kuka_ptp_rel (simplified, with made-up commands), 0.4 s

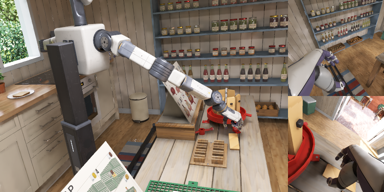R joints -3 68 -27 51 58 -19 60, 372 -768 70, 16 8 -98, 45 -89 0, 37, tips 15 11 125, 15 83 126, 7 43 74, -10 40 66, -22 39 60. L joints 17 83 -24 121 60 -39 65, 520 316 379, 20 -46 -86, -97 -20 -12, 53, tips 15 -13 124, 24 -81 126, 7 -81 125, -10 -40 66, -21 -39 60. Torso joints 867. Base. Camera -832 -1256 744, 69 64 -34, 65 -75 -11

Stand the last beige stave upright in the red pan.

R: PTP_REL {A1 7.78, A2 -7.00, A3 -3.04, A4 -11.08, A5 6.72, A6 2.61, A7 -13.26}
R: GRIP(31.2)
R: SET_thumb({thumb_x -0.1, thumb_y 4.4, thumb_z -0.1})
R: SET_index({index_x 0.0, index_y -4.3, index_z 0.0})
L: PTP_REL {A1 -0.15, A2 0.21, A3 0.01, A4 0.05, A5 -0.01, A6 0.24, A7 0.11}
L: GRIP(53.1)
